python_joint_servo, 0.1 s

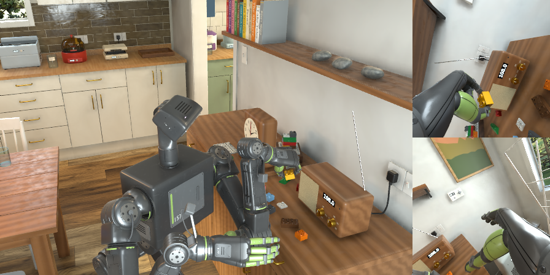R joints 32 26 -10 139 -125 67 -104, 410 -47 228, 10 95 -29, 97 -2 24, 96, tips 15 -12 123, 21 106 124, 4 106 125, -13 107 122, -28 104 102. L joints 58 -21 -8 139 -97 -115 -57, 301 311 226, -14 55 -82, -76 -59 -27, 16, tips 15 -23 124, 15 -64 125, 7 -45 63, -11 -42 56, -22 -42 51. Torso joints 330. Base. Camera 850 -731 888, -61 68 -41, 75 67 -2
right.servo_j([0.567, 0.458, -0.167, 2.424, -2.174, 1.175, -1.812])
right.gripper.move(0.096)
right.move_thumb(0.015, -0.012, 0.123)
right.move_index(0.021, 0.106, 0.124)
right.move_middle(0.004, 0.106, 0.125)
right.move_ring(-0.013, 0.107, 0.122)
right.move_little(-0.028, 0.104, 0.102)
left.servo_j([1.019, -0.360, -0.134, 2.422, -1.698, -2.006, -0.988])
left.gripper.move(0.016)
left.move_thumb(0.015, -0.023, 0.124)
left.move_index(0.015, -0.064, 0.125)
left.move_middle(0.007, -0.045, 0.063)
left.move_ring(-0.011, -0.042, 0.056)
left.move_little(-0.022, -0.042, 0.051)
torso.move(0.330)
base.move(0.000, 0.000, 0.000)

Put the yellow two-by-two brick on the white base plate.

left.servo_j([1.042, -0.357, -0.133, 2.409, -1.704, -1.996, -1.009])
left.gripper.move(0.001)
left.move_thumb(0.017, -0.039, 0.120)
left.move_index(0.018, -0.050, 0.121)
left.move_ring(-0.011, -0.043, 0.055)
left.move_little(-0.022, -0.041, 0.051)
